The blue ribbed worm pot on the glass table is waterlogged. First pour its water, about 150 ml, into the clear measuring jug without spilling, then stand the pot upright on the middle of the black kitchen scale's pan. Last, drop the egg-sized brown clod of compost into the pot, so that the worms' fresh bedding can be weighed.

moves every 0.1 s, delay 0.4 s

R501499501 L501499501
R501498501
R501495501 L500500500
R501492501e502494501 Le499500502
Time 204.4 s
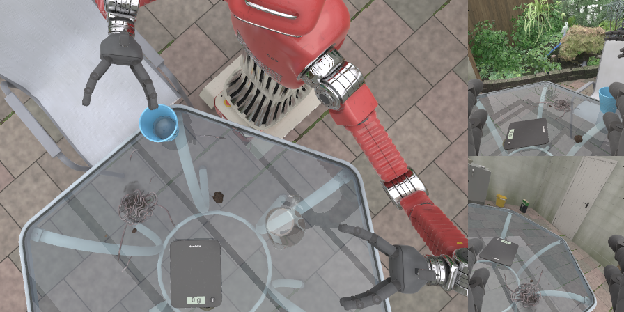C586 R427695294500511401409458495126t518426647i518574647m482574647r482426647e398756388 L553681208401511501503513599126t518574647i518426647m482426647r482574647e615745248

R501489501e503492503 Le499499503
R501487501e503490503 Le499498504
R501487500e503488503 Le499498505
R501484500e504486503 Le499498506
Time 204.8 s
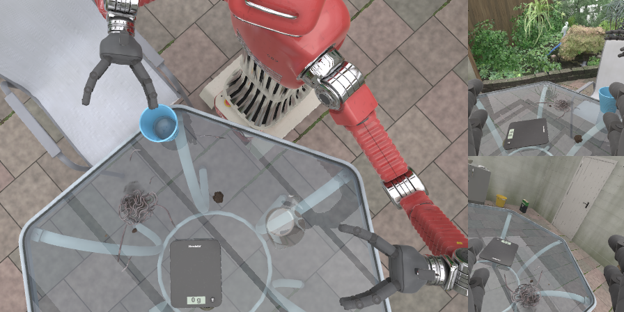C586 R427692294500511401409458495126t518426647i518574647m482574647r482426647e398755388 L553681208401510501503513599126t518574647i518426647m482426647r482574647e615745248

R501481501e504484503 Le498497506
R500480501e504483504 Le498497507
R500479501e504481504 L500500500e498496508
R501479501e504481504 Le498496508
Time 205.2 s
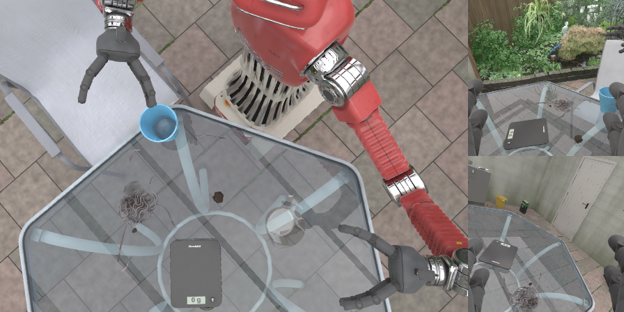C586 R427686295500511401409458495126t518426647i518574647m482574647r482426647e399748389 L553681208401510501503513599126t518574647i518426647m482426647r482574647e614744250

R501478501e504480503 Le498495508
R500477500e504479503 Le498494508
R500478500e504480503 Le497494509
R500479500e504481503 L501499501e497494509
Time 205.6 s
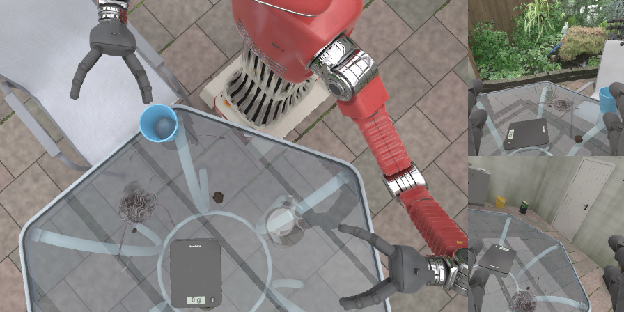C586 R427678295500511401409458495126t518426647i518574647m482574647r482426647e401740390 L553681208401510501502513599126t518574647i518426647m482426647r482574647e613742254

R500479500e504481503 Le497493509
R501482501e503483503 Le498493508
R501484501e503485503 Le498494507
R500485500e502487502 L501498500e498495506
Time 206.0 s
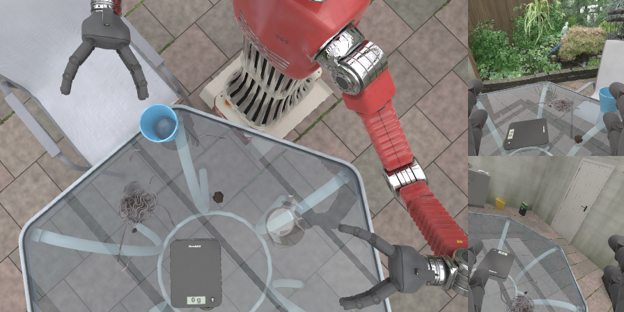C586 R427669295500511401409458495126t518426647i518574647m482574647r482426647e402730391 L553681208401510501502513599126t518574647i518426647m482426647r482574647e612740257

R500486500e502489501 Le498495505
R500490500e502492501 Le499496504
R500492500e501494501 L500498501
R500495501e501497500
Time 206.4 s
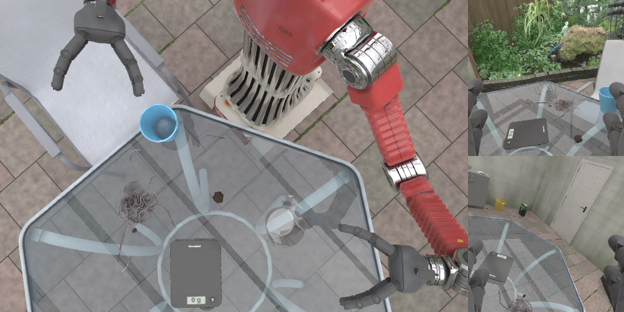C586 R427662295500511401409458495126t518426647i518574647m482574647r482426647e404723392 L553681208401510501502513599126t518574647i518426647m482426647r482574647e611737261

hold
hold
R501498500 L496493501505502500500
L489486503511504499500
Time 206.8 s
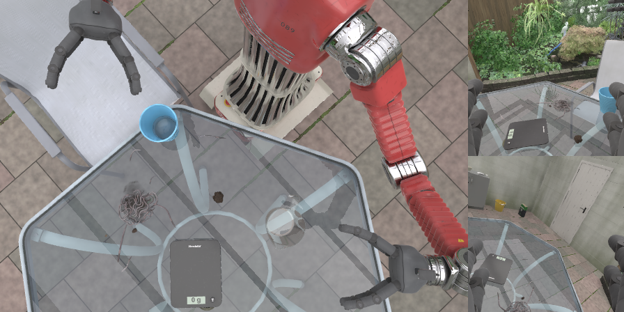C586 R427659294500511401409458495126t518426647i518574647m482574647r482426647e404721392 L553681208401511501503513599126t518574647i518426647m482426647r482574647e610736262

L479478507519507498500
L469474511526510496500
L461476515531512494500
L455480519534513492500
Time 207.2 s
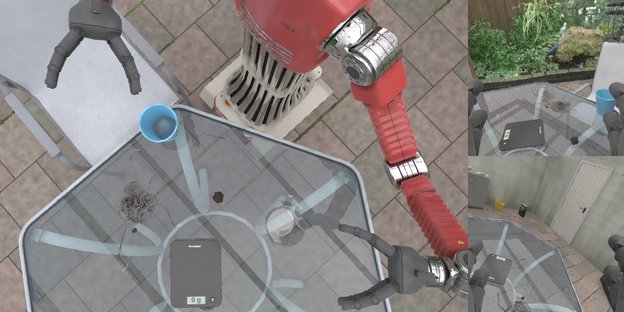C586 R427659294500511401409458495126t518426647i518574647m482574647r482426647e404721392 L549678209401511507507501600126t518574647i518426647m482426647r482574647e611733260

L452489523535513490500
L452498525533512488500
L455505525530511486500
L459510523526509485500
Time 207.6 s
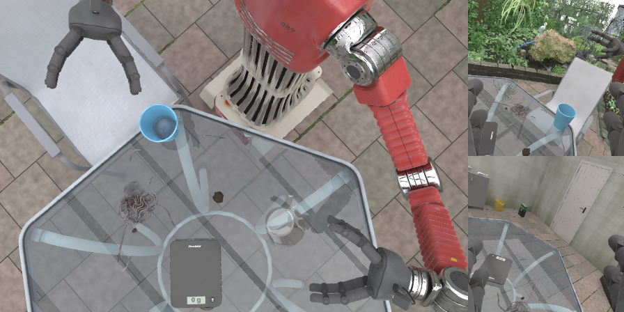C586 R427659294500511401409458495126t518426647i518574647m482574647r482426647e404721392 L533669215405512528521459589126t518574647i518426647m482426647r482574647e613719252

L458515524526509483500e480495487
L457521526527509480500e469507486
L455527528528508476500
L456531529527507473500
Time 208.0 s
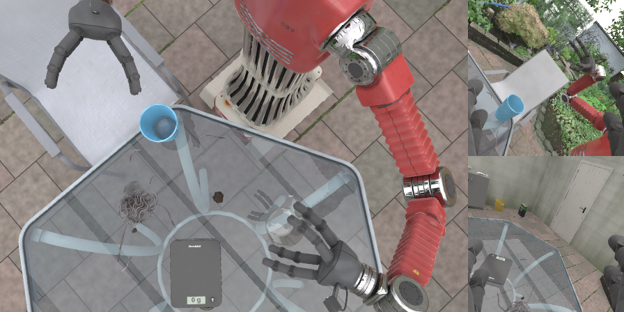C586 R427659294500511401409458495126t518426647i518574647m482574647r482426647e404721392 L513671226414513549520420556126t518574647i518426647m482426647r482574647e612708247

L459534528525505471500
L461538527523503469500
L464539525522502468500
L467540524520500467500
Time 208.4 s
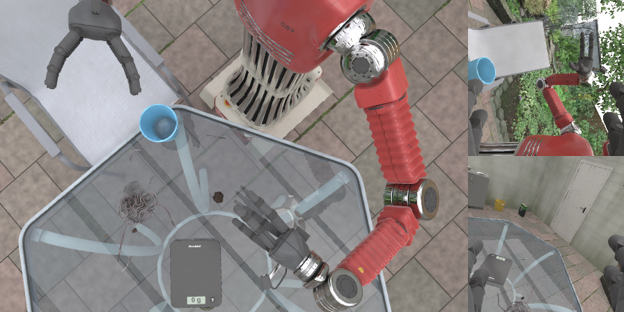C586 R427659294500511401409458495126t518426647i518574647m482574647r482426647e404721392 L492685239428517567487402512126t518574647i518426647m482426647r482574647e598711241

L469542524518498466500
L471543523517496465500
L473544521517494465500
L474545520516492466500
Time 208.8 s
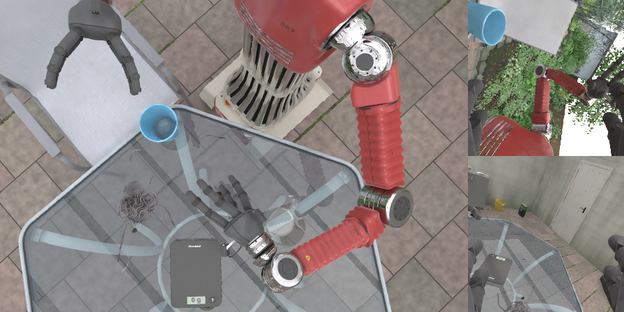C586 R427659294500511401409458495126t518426647i518574647m482574647r482426647e404721392 L478701249439524576447416485126t518574647i518426647m482426647r482574647e584714238

L476548520513491468500
L478549520510490473500
L479553521507489478500
L480555520504489485500
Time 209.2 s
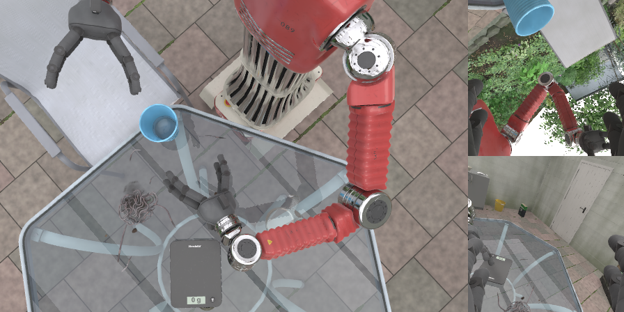C586 R427659294500511401409458495126t518426647i518574647m482574647r482426647e404721392 L464725259449534579415467460126t518574647i518426647m482426647r482574647e572717238

L482554519501491491500
L484553519499493494500
L487543516499496497500
L492528511499498499500
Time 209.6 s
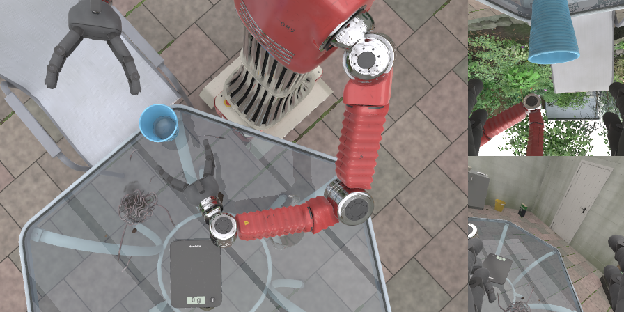C586 R427659294500511401409458495126t518426647i518574647m482574647r482426647e404721392 L456746267449540576416495446126t518574647i518426647m482426647r482574647e566723240

L496516506
hold
L500499501
hold
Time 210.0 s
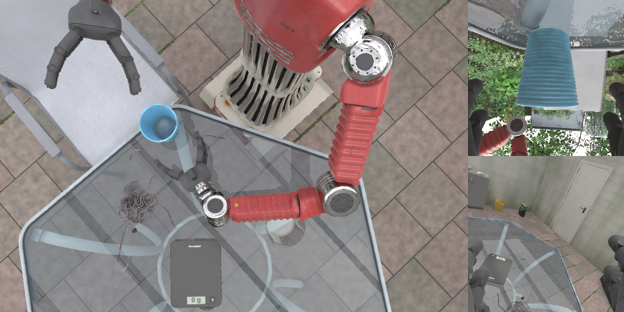C586 R427659294500511401409458495126t518426647i518574647m482574647r482426647e404721392 L449766274447544572420500440126t518574647i518426647m482426647r482574647e562731244

hold
hold
hold
L501497500
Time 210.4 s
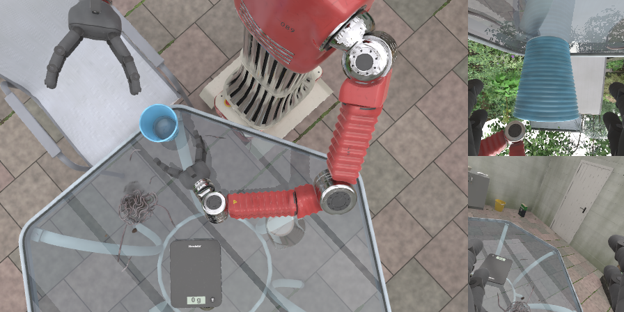C586 R427659294500511401409458495126t518426647i518574647m482574647r482426647e404721392 L449767274446544572420500440126t518574647i518426647m482426647r482574647e561732245

hold
hold
hold
L498500504t500498500i500501500m500501500r500499500
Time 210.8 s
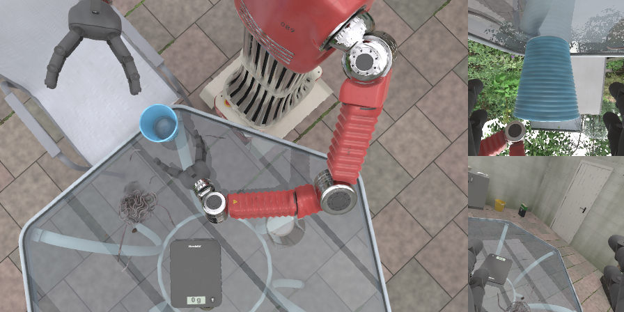C586 R427659294500511401409458495126t518426647i518574647m482574647r482426647e404721392 L449767274446544572420500440126t518574647i518426647m482426647r482574647e561731245

L495502508t500494502i500509503m500509503r500491503
L491504514t500499500i500501500m500501500r500499500
L487506519t500497501i500505502m500505502r500495502
L483509523t500490502i500514503m500514503r500486503
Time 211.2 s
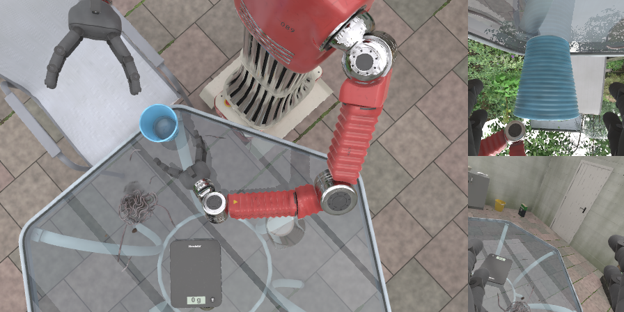C586 R427659294500511401409458495126t518426647i518574647m482574647r482426647e404721392 L449767274446544572420500440126t518573647i518426647m482426647r482574647e561731245

L482510524t500499499i500500499m500500499r500500499
L483509524t500499498i500498497m500498497r500502497
L486507522t500503499i500493498m500493498r500507498
L488505517t500491502i500512502m500512502r500488502
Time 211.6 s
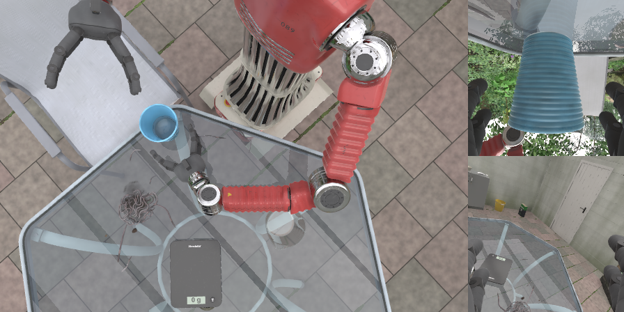C586 R427659294500511401409458495126t518426647i518574647m482574647r482426647e404721392 L443770282447544572420500440117t518567648i518434649m482434649r482566649e556734247

L491504513t500499499i500500499m500500499r500500499
L494502509t500496500i500503501m500503501r500497501
L497501506t500504499i500495498m500495498r500505498
hold
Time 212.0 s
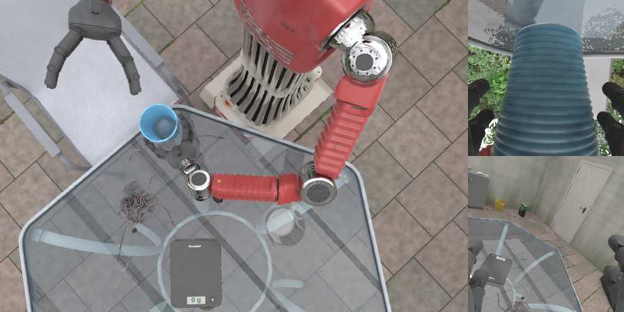C586 R427659294500511401409458495126t518426647i518574647m482574647r482426647e404721392 L436774291447544572420500440115t518565648i518434648m482434648r482566648e549737251

L500499501t500503499
Lt500498499m500499499r500501499
Lt500494500i500503500m500503500r500497500
Lt500494500i500504500m500504500r500496500
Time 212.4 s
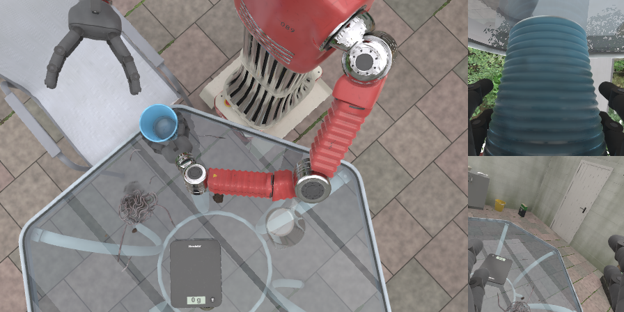C586 R427659294500511401409458495126t518426647i518574647m482574647r482426647e404721392 L434775294446544572420500440114t518565647i518435647m482435647r482565647e547738252

Li500504500m500505500r500495500
Li500504500m500504500r500496500
Li500504500m500504500r500496500
Lt500499500i500504500m500505500r500495500
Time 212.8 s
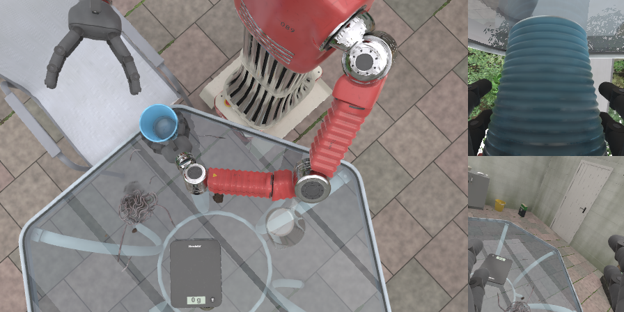C586 R427659294500511401409458495126t518426647i518574647m482574647r482426647e404721392 L434775294446544572420500440108t518561647i518437647m482437647r482563647e547738252

Lt500498500i500504500m500499500
Lt500497500i500504500m500499500r500501500
Lt500497500i500504500r500501500
Lt500497500i500504500
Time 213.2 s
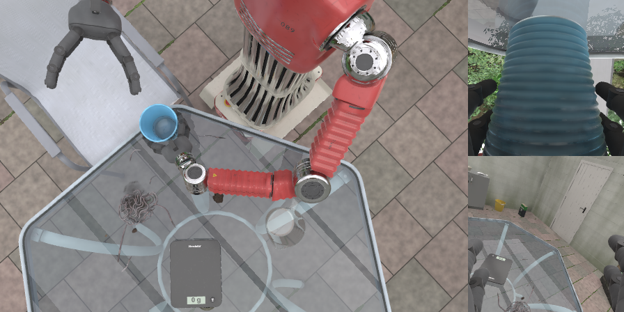C586 R427659294500511401409458495126t518426647i518574647m482574647r482426647e404721392 L434775294446544572420500440100t518559647i518442647m482441647r482559647e547738252

Lt500501500i500501500m500501500r500499500
Lt500487501i500520500m500522502r500478501
Lt500472499i500541495m500543497r500457497
Lt500461495i500555488m500556491r500443490
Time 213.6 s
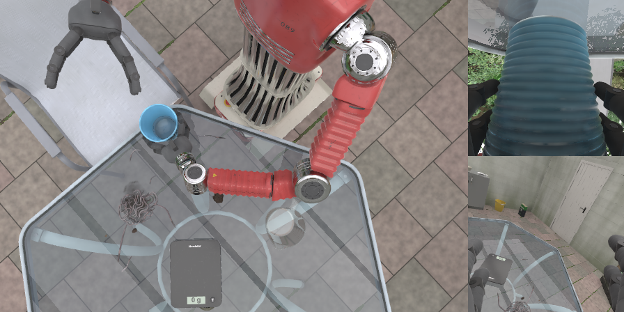C586 R427659294500511401409458495126t518426647i518574647m482574647r482426647e404721392 L434775294446544572420500440095t518556647i518445647m482439647r482560647e547738252

L501498500
Lt500463495i500553488
hold
hold
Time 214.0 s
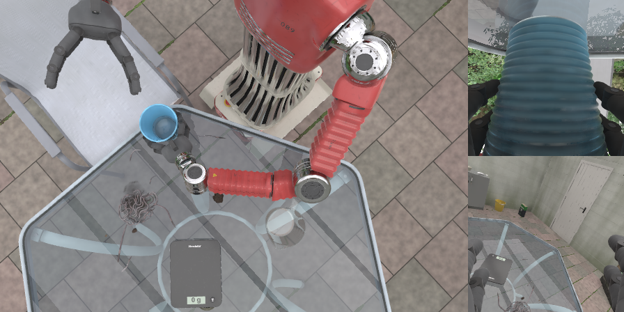C586 R427659294500511401409458495126t518426647i518574647m482574647r482426647e404721392 L434775294446544572420500440091t518554647i518447647m482443647r482557647e547738252

L501495500
L502490499
L502479498500498501500
L504468497499497501500
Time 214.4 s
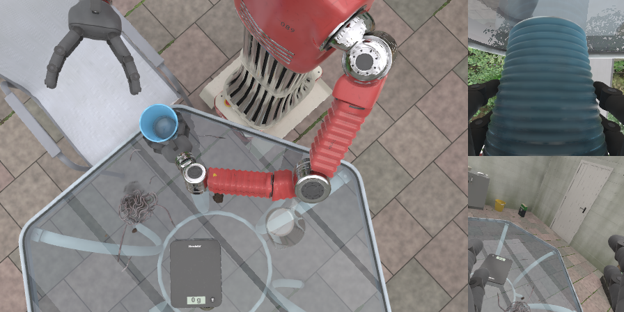C586 R427659294500511401409458495126t518426647i518574647m482574647r482426647e404721392 L434775294446544572420500440090t519554647i518447647m482443647r482556647e547738252

L507459495498497501500
L510454493498496501500
L512452489497494501500
L516456486496493501500
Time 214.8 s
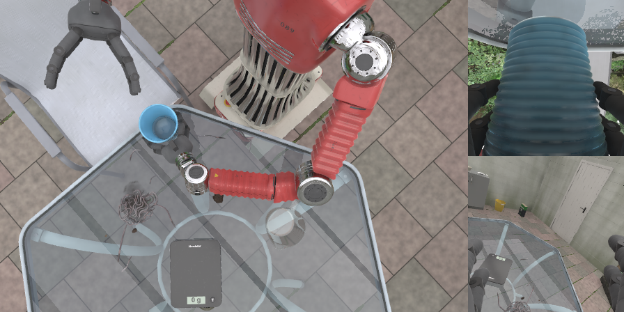C586 R427659294500511401409458495126t518426647i518574647m482574647r482426647e404721392 L435768293444545570421499438090t519554647i518448647m482444647r482556647e550735249

L520457482496492502500
L523461480495491502500e532472485
L525463477495491502500e535471487
L527466476495491502500
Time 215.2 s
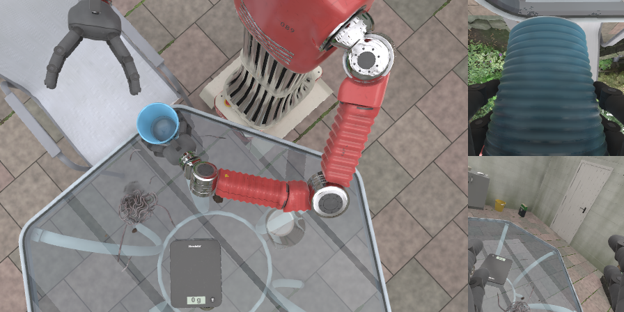C586 R427659294500511401409458495126t518426647i518574647m482574647r482426647e404721392 L440749287438548562427495432090t519554647i518448647m482444647r482556647e558724241

L530469473495491502500
L530474473495491501500
L531476471495491501500
L532477470494490502500
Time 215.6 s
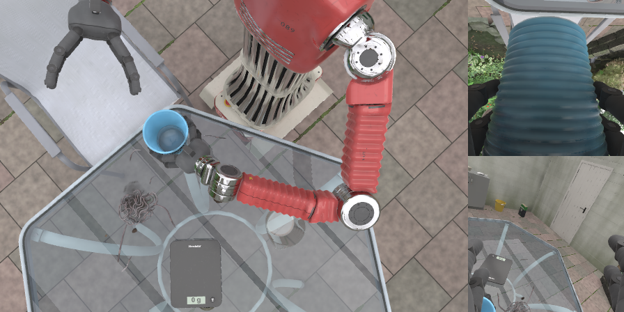C586 R427659294500511401409458495126t518426647i518574647m482574647r482426647e404721392 L452733276428550547439487422090t519554647i518448647m482443647r482556647e573712236

L533480470494490502500
L533483470495491501500
L533484469495491501500
L534486468494491501500
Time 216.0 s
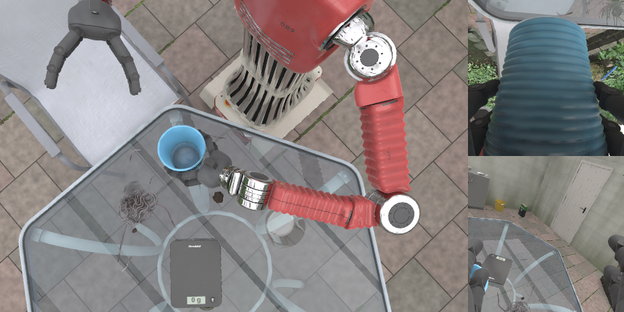C586 R427659294500511401409458495126t518426647i518574647m482574647r482426647e404721392 L464724264422552534450480416090t519554647i518447647m482443647r482556647e592702236

L534488468494491502500
L534490468495490502500
L534491468495490501500
L535492468494491501500
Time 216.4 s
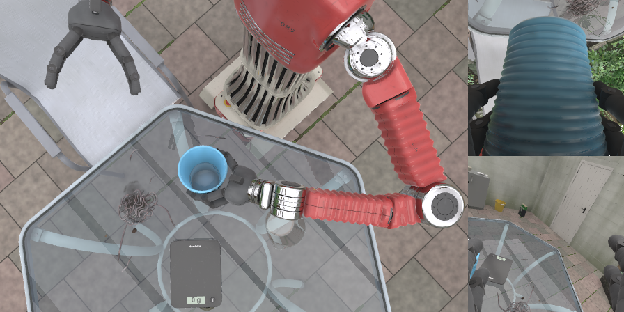C586 R427659294500511401409458495126t518426647i518574647m482574647r482426647e404721392 L478718250417553518463472411090t519554647i518447647m482443647r482556647e609693242

L534494468494491501500
L535496467495490501500e525481523
L535497468495490502500
L535498468494490502500
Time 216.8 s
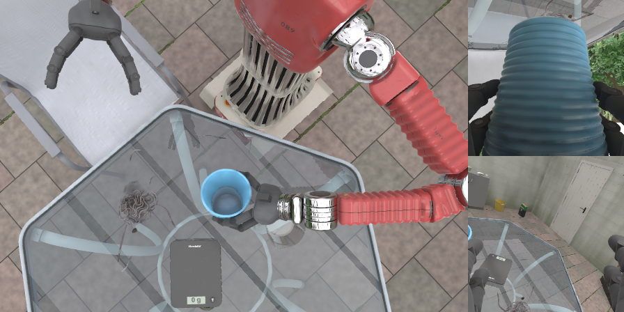C586 R427659294500511401409458495126t518426647i518574647m482574647r482426647e404721392 L493716235415552501477464410090t519554647i518447647m482443647r482556647e624682252

L535501468494490501500
L535503468494490501500
L534505469494491501500
L535507469495490501500
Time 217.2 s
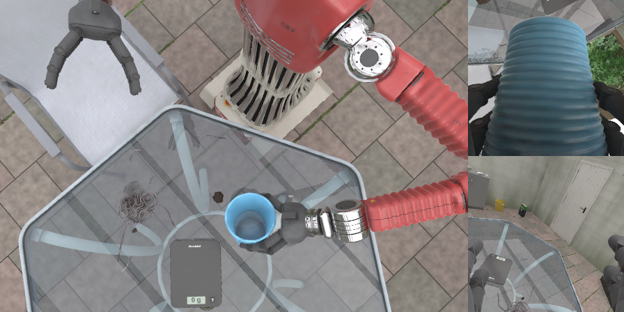C586 R427659294500511401409458495126t518426647i518574647m482574647r482426647e404721392 L511716218415549482493456411090t519554647i518447647m482443647r482556647e634675262

L534509470495490501500
L533512471494490501500
L532517472494490501500
L530521475494490502500
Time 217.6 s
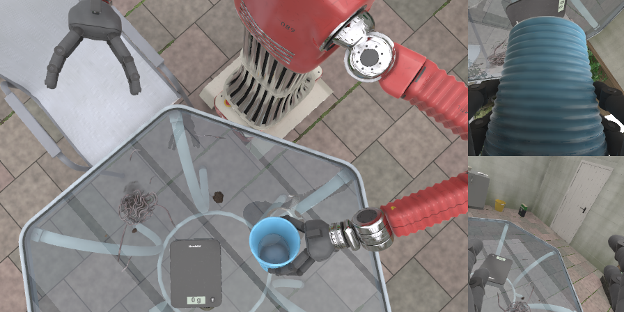C586 R427659294500511401409458495126t518426647i518574647m482574647r482426647e404721392 L524719205417546468505449414090t519554647i518447647m482443647r482556647e639671269

L527526479494490502500
L523530484495491501500
L518534489495491501500
L513532493495492501500
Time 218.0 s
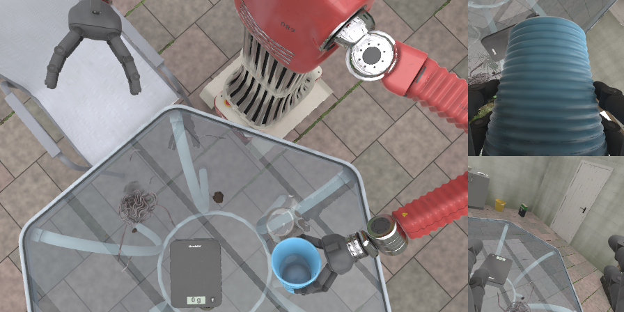C586 R427659294500511401409458495126t518426647i518574647m482574647r482426647e404720392 L538727192423541452519442421090t519554647i518447647m482443647r482556647e642675273

L510524496496494500500i501554488m501554491r501445490
L506514498498496500500
L503506500499498500500
hold
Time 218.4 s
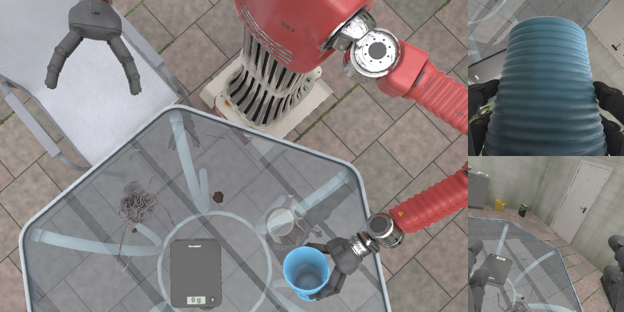C586 R427659294500511401409458495126t518426647i518574647m482574647r482426647e404720392 L546742186429535439530437428090t519554647i518447647m482443647r482556647e642684272

hold
hold
L500496501498500500500
L500495502497500499500
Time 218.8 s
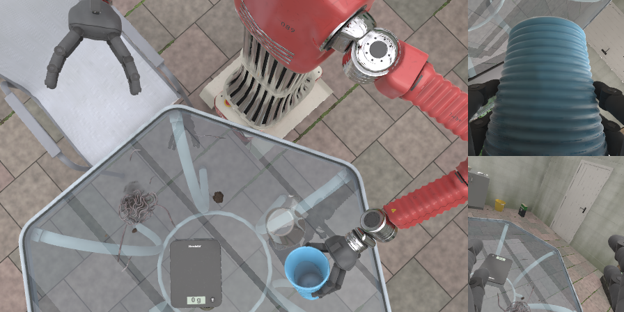C586 R427659294500511401409458495126t518426647i518574647m482574647r482426647e404720392 L548746186432534436533436431090t519554647i518447647m482443647r482556647e641685271

L499493504495500498500
L498492506492500497500
L498491507491500496500
L498491507490500495500
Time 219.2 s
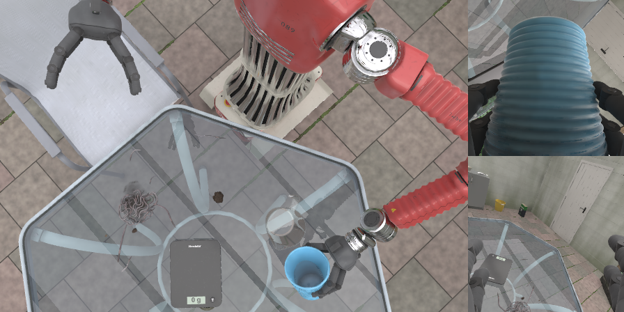C586 R427659294500511401409458495126t518426647i518574647m482574647r482426647e404721392 L548745186432533435532433433090t519554647i518447647m482443647r482556647e641684271

L497490508489500495500
L497491508490500496500i501554488m501554491r501446490
L497491507490500496500
L497491507489500495500
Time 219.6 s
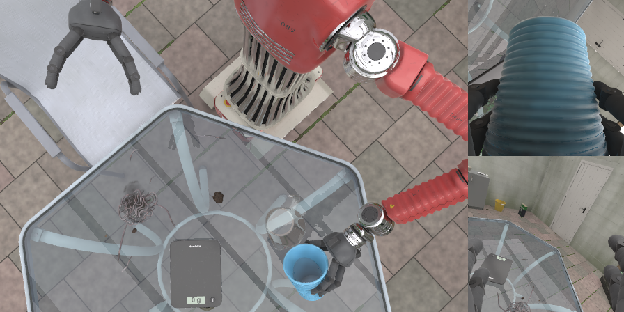C586 R427659294500511401409458495126t518426647i518574647m482574647r482426647e404721392 L546743188434528430527423443090t519554647i518447647m482443647r482556647e641681271

L498493507490500495500
L498494507490500496500
L498494506491500497500i501554488m501554491r501446490
L498494505492500497500i501554488m501554491r501446490
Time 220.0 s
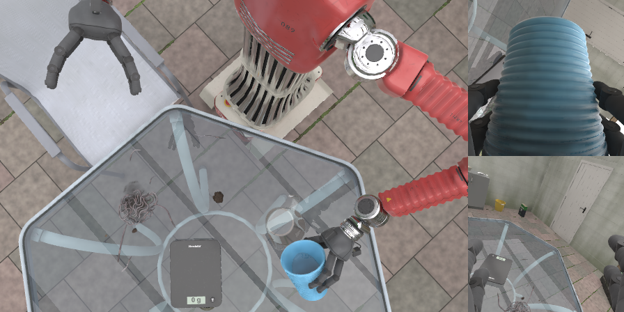C586 R427659294500511401409458495126t518426647i518574647m482574647r482426647e404721392 L545740191436523427522414454090t519554647i518447647m482443647r482556647e641680270

L498494504493500497500i501554488m501554491r501446490
L499495504493500497500i501555488m501554491r501446490
L499495503493500497500i501555488m501554491r501446490
L499495503494500497500i501555488m501554491r501446490
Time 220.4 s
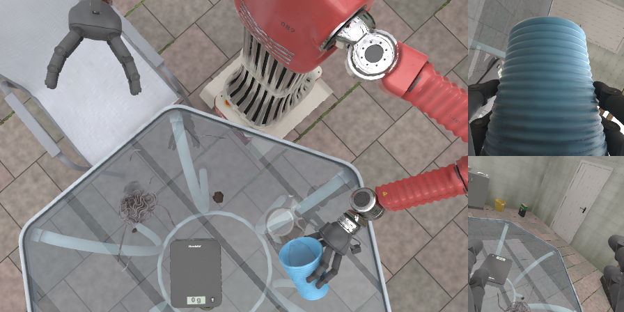C586 R427659294500511401409458495126t518426647i518574647m482574647r482426647e404720392 L544738193437517424517408466090t519554647i518447647m482443647r482556647e640680269

L499495504494500497500t499464495i501555488m501554491r501446490
L500495504493500497500i501555488m501554491r501446490
L499496504493500497500i501555488m501554491r501446490
L499496504493500497500i501555488m501554491r501446490
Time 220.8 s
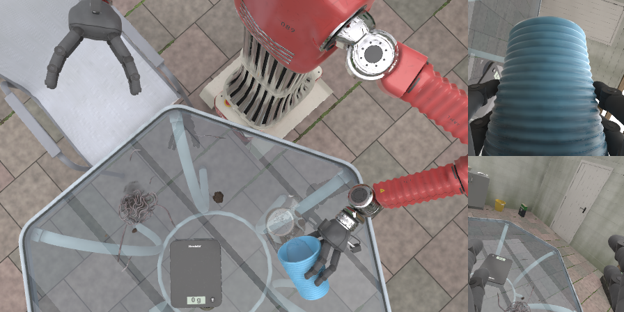C586 R427659294500511401409458495126t518426647i518574647m482574647r482426647e404720392 L543737194438512423512404475090t519554647i518447647m482443647r482556647e639680268

L499495504493500497500i501555488m501554491r501446490
L498495505493500497500i501555488m501554491r501446490
L498496505492500496500i501555488m501554491r501446490
L498496506491500496500i501555488m501554491r501446490
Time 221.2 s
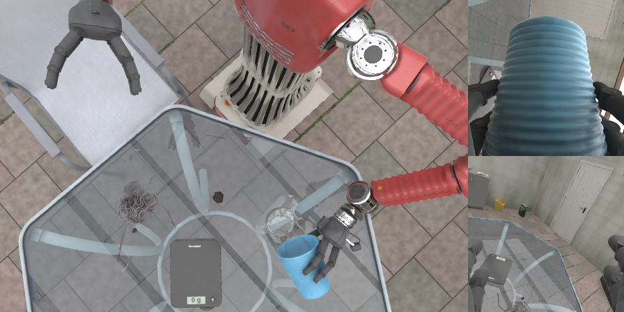C586 R427659294500511401409458495126t518426647i518574647m482574647r482426647e404720392 L543736195438507422507401486090t518554647i518447647m482443647r482556647e639680267

L498496507490500496500i501555488m501554491r501446490
L497496507490500496500i501555488m501554491r501446490
L496496508490500495500i501555488m501554491r501446490
L496497509490500495500i501555488m501554491r501446490
